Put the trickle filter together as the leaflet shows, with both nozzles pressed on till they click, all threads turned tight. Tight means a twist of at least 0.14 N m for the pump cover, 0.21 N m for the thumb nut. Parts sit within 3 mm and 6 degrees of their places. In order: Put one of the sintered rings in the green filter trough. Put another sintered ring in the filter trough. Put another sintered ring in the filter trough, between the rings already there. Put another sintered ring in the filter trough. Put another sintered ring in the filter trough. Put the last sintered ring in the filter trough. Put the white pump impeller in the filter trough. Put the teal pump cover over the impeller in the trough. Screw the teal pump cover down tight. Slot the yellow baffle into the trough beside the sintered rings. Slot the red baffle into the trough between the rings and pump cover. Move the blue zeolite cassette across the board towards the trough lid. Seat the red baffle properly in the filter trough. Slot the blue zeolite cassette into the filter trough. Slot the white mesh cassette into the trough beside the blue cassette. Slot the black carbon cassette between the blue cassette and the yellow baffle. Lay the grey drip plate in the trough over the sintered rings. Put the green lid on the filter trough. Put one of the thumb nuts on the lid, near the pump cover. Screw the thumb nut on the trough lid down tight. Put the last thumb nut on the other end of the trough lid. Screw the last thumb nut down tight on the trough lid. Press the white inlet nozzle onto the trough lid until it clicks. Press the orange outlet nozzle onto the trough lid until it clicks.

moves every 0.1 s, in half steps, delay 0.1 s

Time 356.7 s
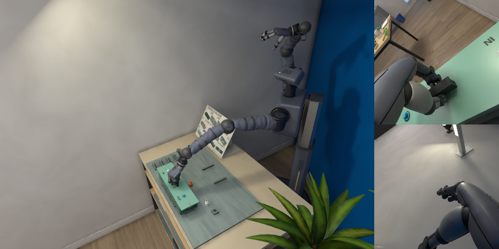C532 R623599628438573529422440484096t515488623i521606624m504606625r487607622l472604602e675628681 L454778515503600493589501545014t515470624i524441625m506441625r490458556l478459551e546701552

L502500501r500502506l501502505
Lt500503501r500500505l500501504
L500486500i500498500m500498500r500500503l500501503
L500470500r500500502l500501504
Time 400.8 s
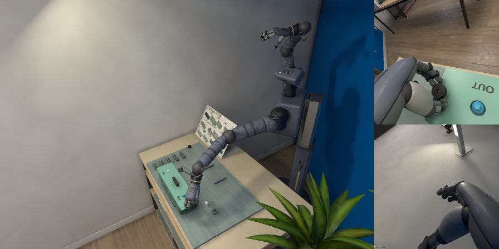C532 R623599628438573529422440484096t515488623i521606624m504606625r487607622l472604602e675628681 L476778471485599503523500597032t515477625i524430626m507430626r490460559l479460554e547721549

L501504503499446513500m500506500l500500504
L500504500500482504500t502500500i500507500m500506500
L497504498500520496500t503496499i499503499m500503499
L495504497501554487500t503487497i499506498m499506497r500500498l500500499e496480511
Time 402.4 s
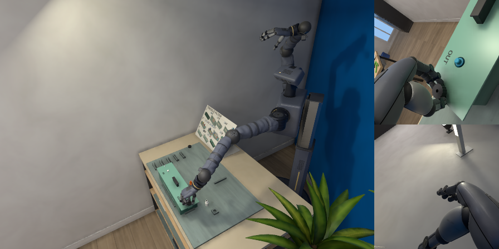C532 R623599628438573529422440484096t515488623i521606624m504606625r487607622l472604602e675628681 L476778471498598481600501491022t515474624i524437625m506437625r491459558l479460552e551709531

L503506499494524499500t499501500i501498500m500498500
L501506498504484498500t499502500i501497500m500497500
L502506497512446495500t499502499i500496500m500496500e484490530
L499504495518418497500
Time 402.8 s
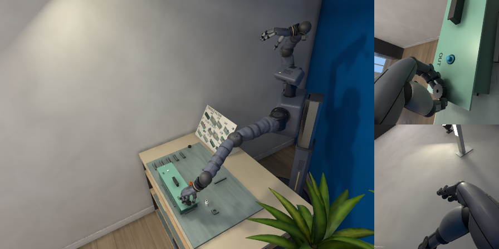C532 R624599628438573529422440484096t515488623i521606624m504606625r487607622l472604602e675628681 L476778472493597478596501471026t515476625i525436625m506435626r491460558l479461553e552710528

L499504495522406499500t500501500i500497501
L499502495521406503500i500498501
L501502494519408507500i500497501
L503502495515410509500e489518542
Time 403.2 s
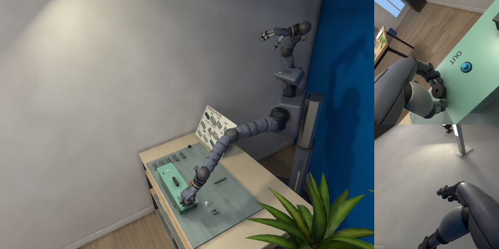C532 R623599628438573529422440484096t515488623i521606624m504606625r487607622l472604602e675628681 L476778471502600493594500533030t515478624i525433625m506432626r491460559l479461553e549710538

L502502497513412513500
L503500499511412516500t501499500
L503502502510412518500i500501500
L503502502507412520500m500499500
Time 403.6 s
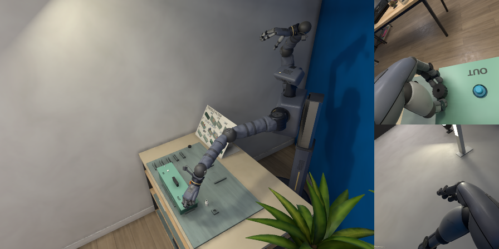C532 R623599628438573529422440484096t515488623i521606624m504606625r487607622l472604602e675628681 L476778471494600503555500584031t514477624i525431625m506432626r491460559l479461553e547715546

L503502502504412521500t501498500i499501500m500501500r500500503l500500503
L503502502502422520500t501495500i499505500m500505500r499499508l500500507
L501502503500440516500t501499500
L499502502499474506500i500505500m500506500
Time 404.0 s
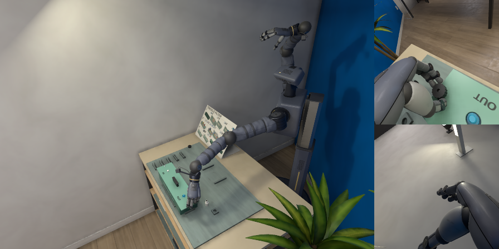C532 R623599628438573529422440484096t515488623i521606624m504606625r487607622l472604602e675628681 L477778471479598498496501600028t513476624i524433625m506434626r491460562l478461556e548723549

L498502499500512496500t501498500i500501500m500502499r500500501e497490501
L497502498503548488500t502488498i499503499m500504498r500500499l501500499
L497502498501572482500t501480495i499507498m500507497r500500497l501500497
L494502499498584480500t501476493i499510497m500510496
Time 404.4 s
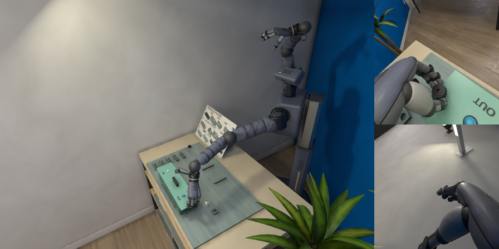C532 R623599628438573529422440484096t515488623i521606624m504606625r487607622l472604602e675628681 L476778471480598499500501600024t515475625i524436626m506436625r490460566l478461560e548722549

L494500499492588482500t500478494r500500497l501500497e496460486
L496500500490588482500t501478493i498511496m500511495r500500497
L497500501487588483500i498510497l501500498
L497502501484588484500r500500497l500500498e509464461
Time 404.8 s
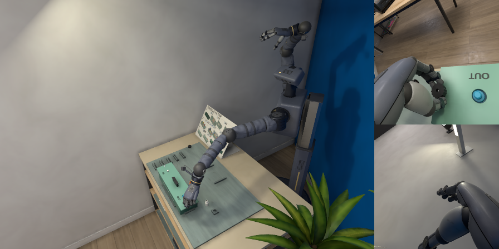C532 R623599628438573529422440484096t515488623i521606624m504606625r487607622l472604602e675628681 L476778471495600503558500581022t514473624i524437625m506436625r490460562l479461556e547715546

L499502502482590487500
L501502503480592491500r500499497l500500498
L502502504478594494500
L504504505476598497500r500499498l500499498
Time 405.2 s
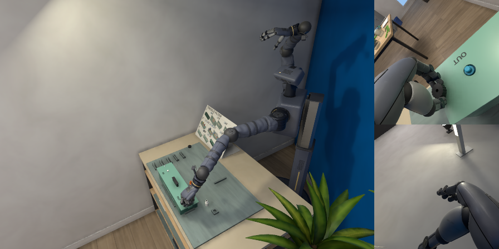C532 R623599628438573529422440484096t515488623i521606624m504606625r487607622l472604602e675628681 L476778471503600491596500529022t515473624i524437625m507436625r490460559l479461554e549709537

L505504503478588498500t500489497i499505499m499506498l500500499
L506504501484568500500t499500500i501500500m500499500r500501501l500500501
L504504500488544500500t499501500i500499500m500498500
Lt499502500i500497500m501497500
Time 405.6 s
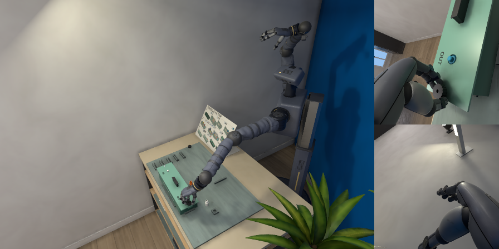C532 R623599628438573529422440484096t515488623i521606624m504606625r487607622l472604602e675628681 L476778472491597477594501465025t516475625i524436625m506436626r490460558l478460553e553710527

Lt499503500i500496500m500496500
hold
Lt499501500
L501506498502492497500e501496498
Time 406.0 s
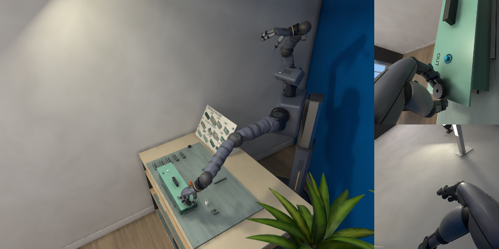C532 R623599628438573529422440484096t515488623i521606624m504606625r487607622l472604602e675628681 L476778472489596475592500461030t516478625i524434625m507432626r490460559l478460554e553710526

L498506496508474495500i501497501
L496506495513448494500i501496501
L496506495517420494500
L496504495520406498500
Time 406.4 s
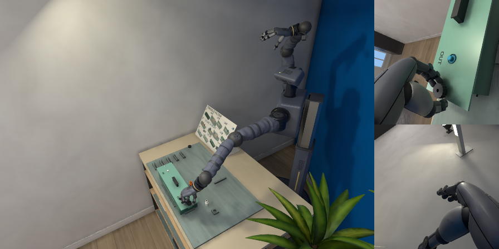C532 R624599628438573529422440484096t515488623i521606624m504606625r487607622l472604602e675628680 L476778471498598481599500486031t515478625i524433625m506431626r490460559l478460554e551709531

L499504495520404502500i500496501e482504554
L500504493519406507500
L501502494517408510500
L503502495514410511500
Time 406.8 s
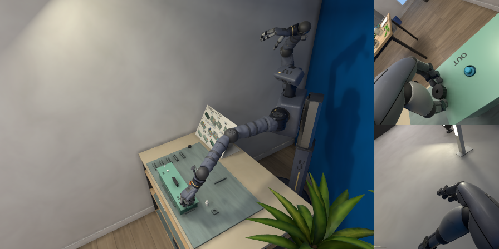C532 R623599628438573529422440484096t515488623i521606624m504606625r487607622l472604602e675628680 L475778471502600496589500545032t515478625i524431625m506431626r490460559l478460554e548710538

L504502498512412514500t500499499e494530538
L504502500509412517500i500502500
L503502502508412518500t501499500
L502502504504412521500t501499500
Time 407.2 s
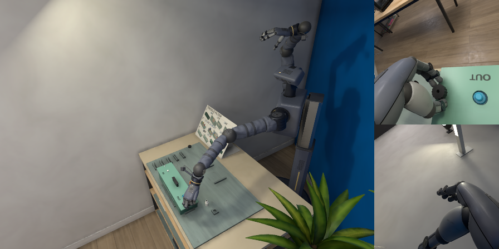C532 R623599628438573529422440484096t515488623i521606624m504606625r487607622l472604602e675628681 L476779471491600504544500590032t514478624i524430626m506431626r490460559l478460554e547717546

L503502502500420519500t501500501i500506500m500506500r500500507l501501506
L503502502501436514500t501501500
L502502501499458509500i499506499m500506499
L500502500500480504500i499506500m500501499
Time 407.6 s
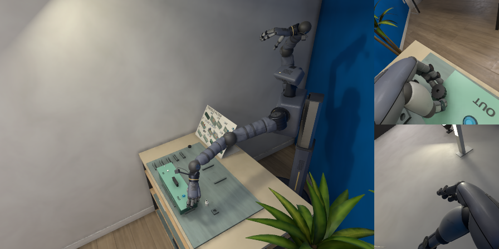C532 R623599628438573529422440484096t515488623i521606624m504606625r487607622l472604602e675628681 L476778471477597497489500599027t514477624i524435626m506435626r490460564l479461558e548723547

L499502502499494502500i500506500
Lt501495500i500501500m500503499
Lt501487498i499504498m499507498r500499498l500499498
L497502501502516497500t502479495i498508496m499510496r500500497l500500497
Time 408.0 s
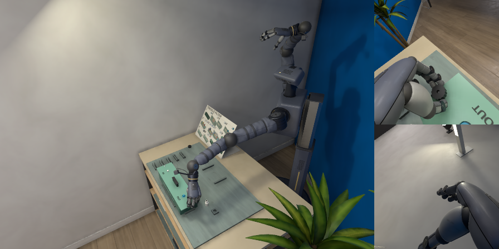C532 R623599628438573529422440484096t515488623i521606624m504606625r487607622l472604602e675628681 L476778471476597494480501598025t515477624i524438626m507437625r490460566l479461560e548724546

L496502500503548488500t502479495i498510496m499511496l501500497e494482515
L496502500501574482500t501479494i498512496m500512495r500500497l501500497
L496500500498584480500m500512496r500500497
L496500500493586480500r500500497l500500498
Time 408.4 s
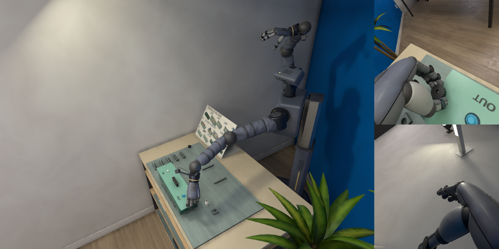C532 R623599628438573529422440484096t515488623i521606624m504606625r487607622l472604602e675628681 L476778471482598502510500600022t516475624i524439625m506438625r490460562l479461556e547721547

L496500500492586482500r500500497l500500498e502462478
L497502501489586484500
L499502502488586486500t499479494r500499497l500499498
L501502503485584486500e508474463
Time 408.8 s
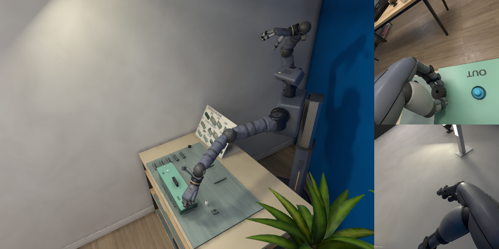C532 R623599628438573529422440484096t515488623i521606624m504606625r487607622l472604602e675628681 L475778471499600501572500569022t516475624i524439625m506438626r491460559l479461553e548712542

L502502501483584490500
L503502502481586493500i498510497r499499499l500499499
L504502500481586496500e516492449
L505504499480586498500
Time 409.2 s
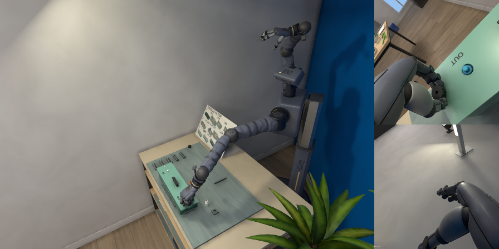C532 R623599628438573529422440484096t515488623i521606624m504606625r487607622l472604602e675628681 L475778472503599489598500522022t516475624i523439625m506438626r490459557l479460552e549709536

L506504497481586500500t498478493i499509497m500512494r500498499l500499499
L508504495483570501500
L506506494490536501500
hold
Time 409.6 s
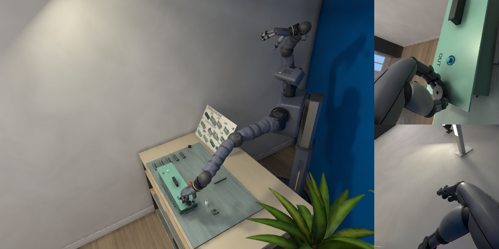C532 R624599628438573529422440484096t515488623i521606624m504606625r487607622l472604602e675628681 L475778472490597477592500462022t517476625i523439625m507439626r490457556l478458551e554711525

L504504493498502499500
Lt495478493i499508498m498511494
hold
Lt497487497i500504499m499506497
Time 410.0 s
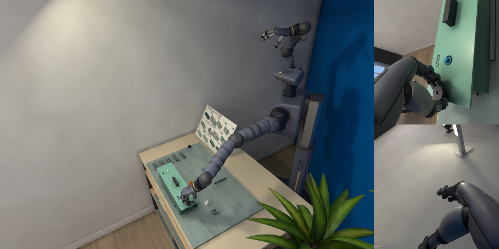C532 R623599628438573529422440484096t515488623i521606624m504606625r487607622l472604602e675628681 L475778472489597477592500460022t517476624i523440625m507439626r490457556l478458551e554711525

L502504492499502497500t500499500i500501500m501501500
Lt500501500i500499500m501499500
Lt500502500i500497500m501497500
L504506493499488497500t500503500i500496500m501496500
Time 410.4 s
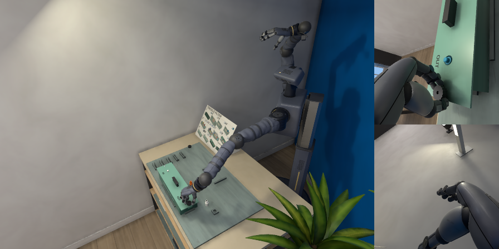C532 R623599628438573529422440484096t515488623i521606624m504606625r487607622l472604602e675628681 L475778472490597477591500459025t517478625i524438625m507437626r490457556l478458551e555712523

L501506494504470498500t500503500
L500504493509448496500t500501500i499497501e482484531
L498504492516422496500t500498500
L498504492522406499500i499497501
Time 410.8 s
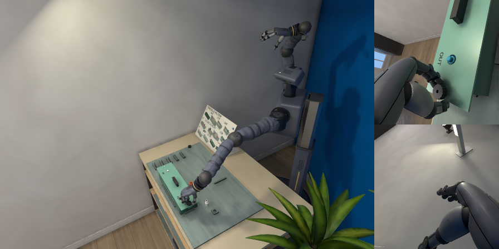C532 R624599628438573529422440484096t515488623i521606624m504606625r487607622l472604602e675628681 L476778472495598479597500477031t517480625i523436624m508434626r490457556l478458551e552709528

L501504491521404503500
L502502492520406505500
L501502494518408508500e489518542
L500502496516410512500i501499500
